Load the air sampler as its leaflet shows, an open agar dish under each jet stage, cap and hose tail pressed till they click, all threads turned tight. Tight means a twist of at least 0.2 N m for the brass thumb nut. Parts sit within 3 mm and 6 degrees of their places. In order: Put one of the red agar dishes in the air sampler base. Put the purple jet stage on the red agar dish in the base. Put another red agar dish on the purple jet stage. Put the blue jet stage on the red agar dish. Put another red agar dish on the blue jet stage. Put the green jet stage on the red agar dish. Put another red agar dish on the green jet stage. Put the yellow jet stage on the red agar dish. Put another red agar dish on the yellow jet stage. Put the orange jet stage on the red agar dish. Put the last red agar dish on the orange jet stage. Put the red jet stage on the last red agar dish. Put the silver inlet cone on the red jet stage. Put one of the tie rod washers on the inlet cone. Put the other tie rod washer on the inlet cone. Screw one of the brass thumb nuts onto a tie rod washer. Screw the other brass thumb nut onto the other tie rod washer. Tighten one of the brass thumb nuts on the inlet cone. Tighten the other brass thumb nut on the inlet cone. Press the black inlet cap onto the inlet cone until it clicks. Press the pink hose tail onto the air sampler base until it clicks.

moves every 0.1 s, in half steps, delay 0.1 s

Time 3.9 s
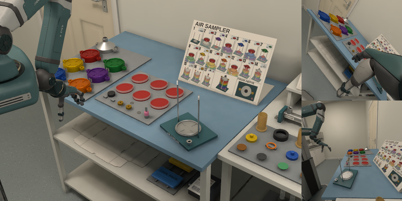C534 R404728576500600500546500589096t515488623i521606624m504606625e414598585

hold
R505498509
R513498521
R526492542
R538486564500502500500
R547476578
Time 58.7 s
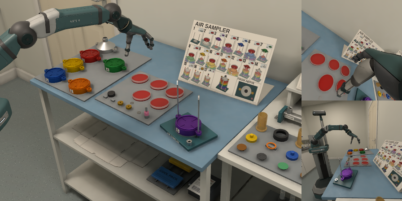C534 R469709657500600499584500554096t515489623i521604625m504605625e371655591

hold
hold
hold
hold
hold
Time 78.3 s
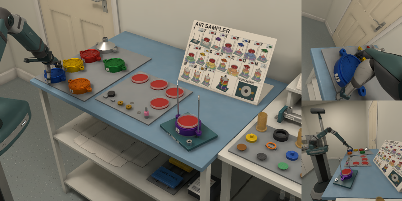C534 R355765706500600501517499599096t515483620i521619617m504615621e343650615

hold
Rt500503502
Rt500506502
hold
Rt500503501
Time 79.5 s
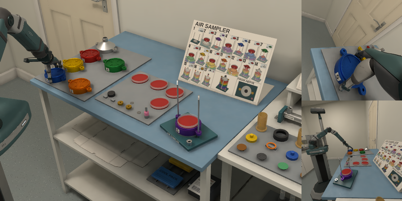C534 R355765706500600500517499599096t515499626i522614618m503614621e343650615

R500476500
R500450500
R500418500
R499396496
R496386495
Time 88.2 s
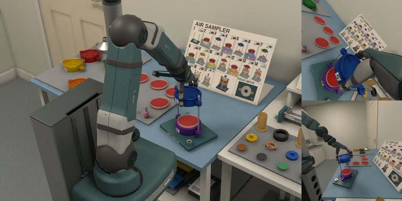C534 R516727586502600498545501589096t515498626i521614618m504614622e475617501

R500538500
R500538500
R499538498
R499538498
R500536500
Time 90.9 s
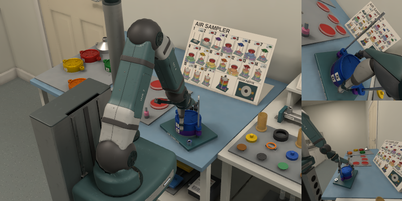C534 R517754586502600499545500589096t516494625i521617617m504616621e484627517

Rt504478489i500512491
Rt499483491i500505496m500501499
Rt498492495i500497503m500496503
R500486500i500492507
R498466501i500492507
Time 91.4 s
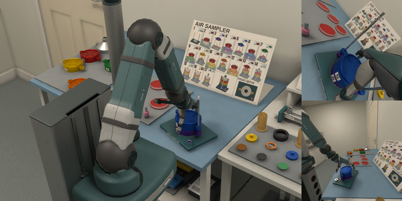C534 R517754586502600499545500589096t516476616i521624611m504620617e483627517

R498438499
R498414499
R500402500
R500398500
R504396501
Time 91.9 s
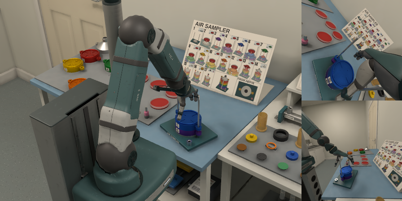C534 R516735586502600499545500590096t515476616i521618617m504618618e476618503

R510396497500502500500t500499500i500496503m500497503
R531408491501508502500t500508505i500487507m500489507
R554420486501514502500t500509506i500488507m500488507
R573446480501520502500t500510505i500493503m500494503
R583470477501522502500t500508504i500497502m500495502
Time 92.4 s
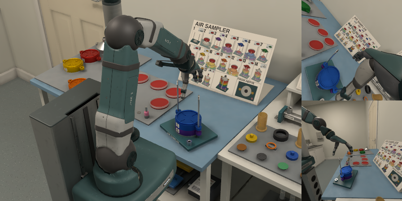C534 R524711584501600500551500586096t515483621i521607624m504608624e472614492

R573488478501520502500t500510503i500496501m500498500
R555496483501514502500t500502501i500501500m500498501
R533500490t500510503i500495502m500497501
Rt500498499i500501500m500500501
R503500497
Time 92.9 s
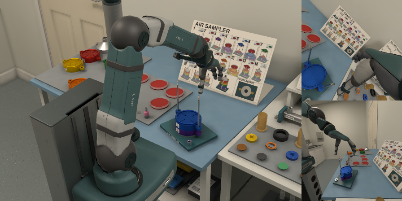C534 R538708580499600500562500579096t515493625i521604625m504605625e475614493

R501500498500500500500
hold
B497500500
B491500500
B484500500
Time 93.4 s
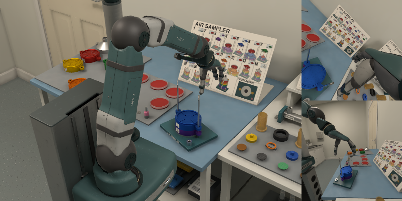C534 R538708580499600500562500579096t515489623i521605624m504606626e474614494

B476500500
B469500500
B462500500
B456500500
B450500500
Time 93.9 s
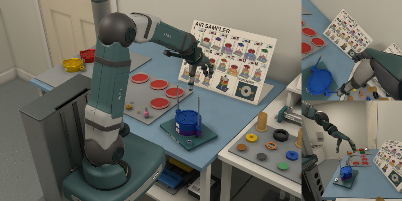C534 R525708589500600500562500579096t515489623i521605624m504606626e461614504

B444500500
B439500500
B435500500
B432500500
B429500501
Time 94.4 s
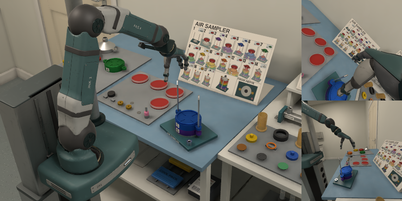C534 R501708608500600500562500579096t515489623i521605624m504606626e435614524

B427500501
B426500500
B425500500
B425500500
B426500501
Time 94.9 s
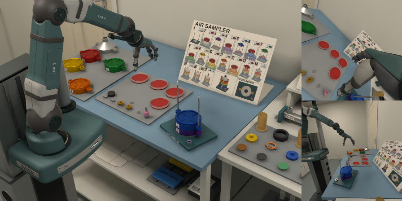C534 R470708632500600500561500579096t515489623i521605624m504606626e404614547

B427500500
B431500500
B434500500
B438500501
B442500500
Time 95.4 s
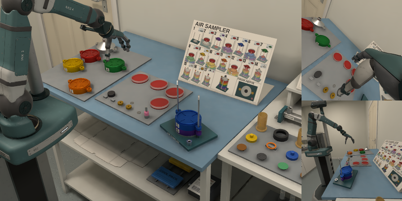C534 R440708654500600500561500579096t515489623i521605624m504606626e376614569

B447500500
B453500500
B460500500
B467500500
B474500500
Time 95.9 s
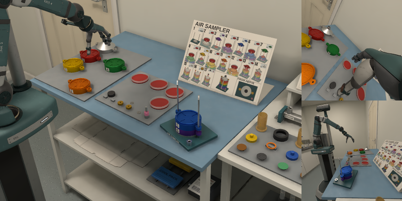C534 R420708669500600500561500579096t515489623i521605624m504606626e357614583

B481500500
B488500500
hold
hold
hold
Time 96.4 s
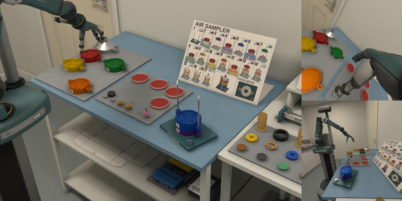C534 R415708673500600500561500579096t515489623i521605624m504606626e353614587

hold
hold
hold
hold
R518508490500504500500
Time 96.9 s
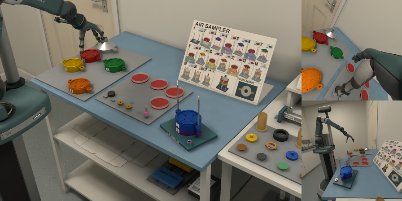C534 R415708673500600500561500579096t515489623i521605624m504606626e353614587

R538516482500510500500
R564528470500514500500
R581534463500518500500
R590538458500520500500
R593538455500520500500
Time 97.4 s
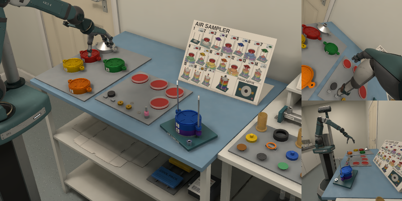C534 R429714667499600500570501571096t515489623i521605624m504606626e360617590

R595540454499520498500
R596540452499518498500
R597540454499518498500
R596540452499518498500
R594540452501518498500
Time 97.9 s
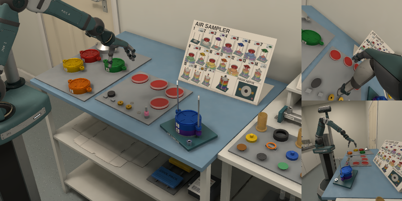C534 R453725656499600500581501559096t515489623i521605624m504606626e375624593

R594540452501516498500
R595540454499516498500
R595540454500514500500
R589546456499514498500
R581556458499512498500
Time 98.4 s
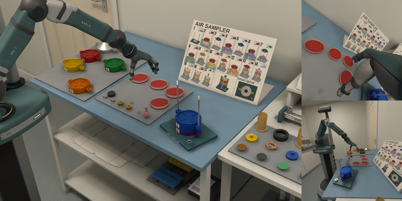C534 R477736645499600500589501546096t515489623i521605624m504606626e391635594

R562572469499510498500
R540582479
R520572490
R506550494501502498500
R499526498
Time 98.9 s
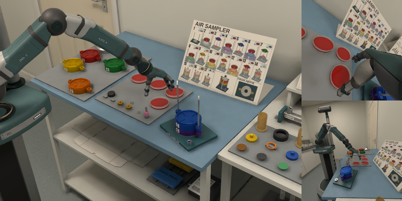C534 R489754639500600500591501541096t515489623i521605624m504606626e401648595

R498508499500500500500
R500500500
hold
R500502500
R500512500
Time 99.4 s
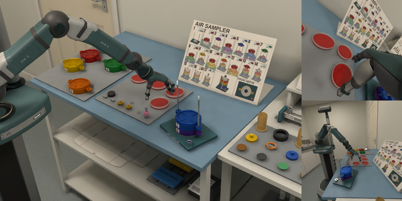C534 R489756639500600500591500541096t515489623i521605624m504606626e402648595

R500522500
R500528500
R499530498
R498528499
R500524500
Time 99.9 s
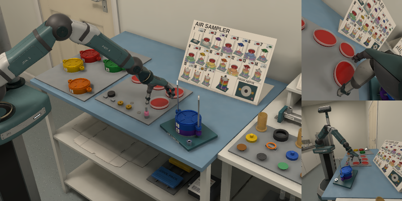C534 R489763639500600500591500541096t515489623i521605624m504606626e404652596

R500514500
R500506500
hold
Rt500510502i500488501m500489500
hold
Rt500509501i500495500m500490499
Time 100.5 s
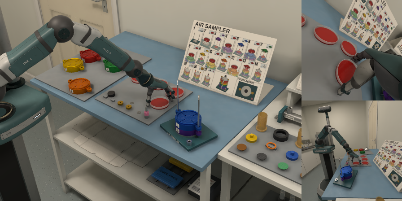C534 R489765639500600500591500541086t515496624i521595626m504597626e405653597

Rt500501500i500501499
Rt500502501i500498501m500501500
Rt500507501i500495501m500500501
Rt500512501i500493501m500499500
hold
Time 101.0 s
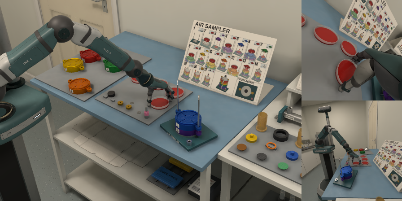C534 R489765639500600500591500541082t515499625i521595626m504596626e405653597

Ri500492501m500497500
Rm500496500
hold
hold
R499478498
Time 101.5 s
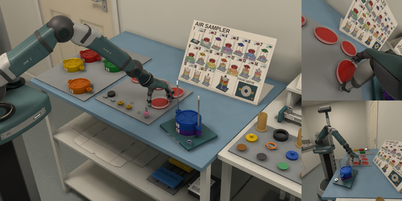C534 R489765639500600500591500541081t515499624i521595626m504595625e405653597

R499452498
R500424500
R499408498
R504396493500502500500
R508394485500504500500
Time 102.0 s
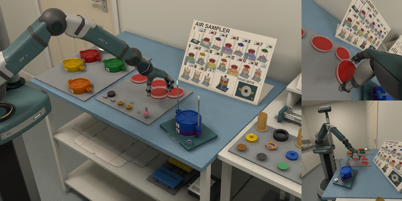C534 R489746638500600500591500540081t515499624i521595626m504595625e398643593

R515396474500506500500
R519400465500506500500
R523404458500508500500
R528406454500508500500
R532416442500510500500
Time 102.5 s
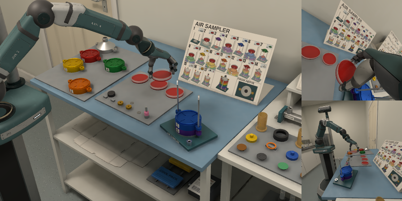C534 R494720629500600500594500535081t515499624i521595626m504595625e392634587

R542430431500514500500
R546454419500516500500t501510501i499493500
R552472409500516500500
R554488404500516500500
R554498404500516500500
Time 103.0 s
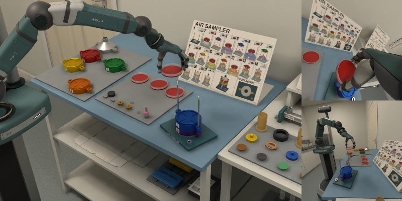C534 R507708608500600500598500521081t515499624i521595625m504595625e395635579

R552506409500516500500
R546516417500514500500
R536534433500510500500
R525552451499508498500
R515576473
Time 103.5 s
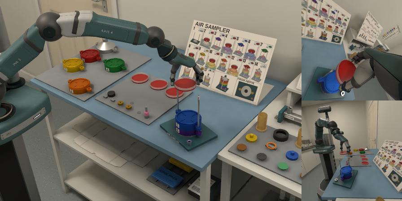C534 R517715590500600500599500510081t515499624i521595625m504595625e403642573

R507594488
R501602496
R499596498500500500500
R499576498
R499552498
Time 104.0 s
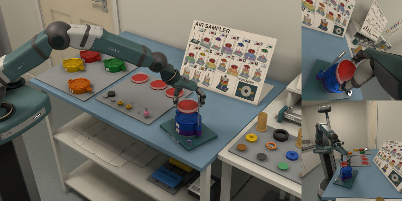C534 R518739588500600500600500509081t515499624i521595625m504595625e409651573

R500526500
hold
hold
hold
R498510499
R499522498
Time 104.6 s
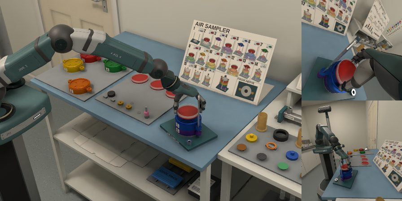C534 R518743588500600500600500509081t515499624i521595625m504595625e410652573

R500528500
R500524500t500507501i500495501m501498500
R500514500t500502500i500498500m500499500
Rt500499500i500501500m500501500
Rt500497500i500503500m500503500
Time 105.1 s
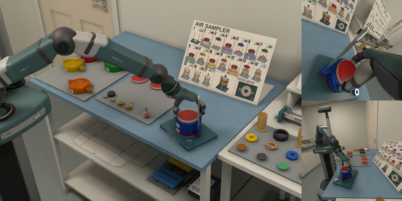C534 R518747588500600500600500509083t515497624i521595625m504595625e411655574

Rt500495500i500505500m500506500
Rt500492499i500509499m500509500
Rt500495500i500506500m500506500
hold
hold
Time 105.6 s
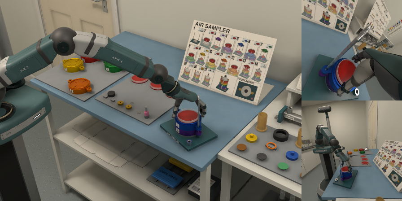C534 R518748588500600500600500509096t515490624i521605625m504604625e411655574

Ri500499500
hold
hold
R500476500
R500450500
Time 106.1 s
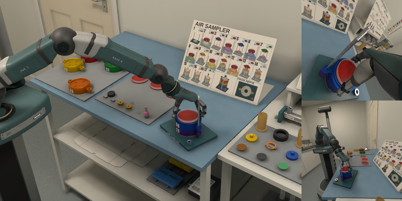C534 R518746588500600500600500509096t515490624i521599626m504604625e411654574

R498420501
R498400501
R497388503
R493390511500498500500t500496499i500509497m500505499
R480400531500494500500t500488494i500521489m500517491
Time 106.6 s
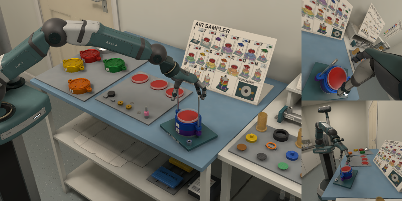C534 R517721589500600500600499510096t515489623i521601626m504605625e404644573

R466416552500492500500t503482490i500521488m500517490
R453444573501488502500
R443472588501484502500t500493495
R439492596500482500500t501497498
R438500598500482500500t500499499
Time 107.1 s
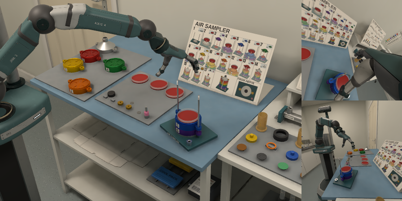C534 R505708608500600500598499522096t516472615i521621614m504622615e394634579

R437504597501482502500t499499499
R437510597501482502500
R438518598500482500500
R438520598500482500500
R437526597500482500500
